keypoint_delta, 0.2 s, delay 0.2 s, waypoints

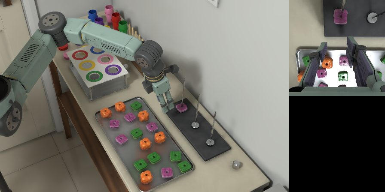R 62 962 946, 22 97 12, 48 0 -88, 44. Base. Camera 1049, 0 70 71, 100 1 0

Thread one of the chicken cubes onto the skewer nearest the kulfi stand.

R427517494499500499499500499 B500500500
